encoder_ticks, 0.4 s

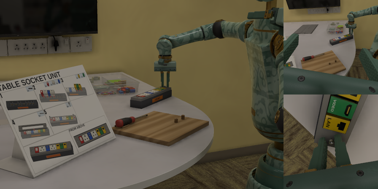R joints 102 76 -104 84 -116 90 -105, 481 -528 62, -2 -1 -100, 100 -6 -2, 15. L joints 34 47 79 140 -76 117 -42, 221 306 445, 53 -85 -7, -82 -48 -30, 110. Torso joints 227. Base. Camera 607 1715 545, 0 -97 -23, -100 0 0
3203,2910,868,3005,730,3077,853,15,2432,2584,2945,3636,1178,3374,1576,110,227,0,0,2048

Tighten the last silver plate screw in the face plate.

3222,2905,844,3000,737,3074,540,0,2432,2584,2944,3636,1178,3373,1576,110,227,0,0,2048
